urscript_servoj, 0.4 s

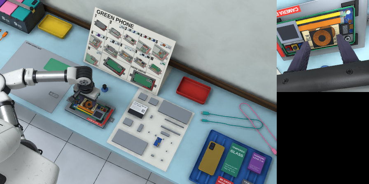R joints -58 99 81 118 77 93 118, 658 -16 50, 0 0 -100, -2 100 0, 52. Torso joints 504. Base. Camera -30 -568 1627, 46 20 -86, 46 -89 4
servoj([-1.0162, 1.7329, 1.4155, 2.0674, 1.3485, 1.6269, 2.0525])
rq_move(134)
set_torso([0.504])
set_base([0.000, 0.000, 0.0000])

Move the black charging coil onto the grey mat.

servoj([-1.0171, 1.7294, 1.4191, 2.0694, 1.3532, 1.6228, 2.0519])
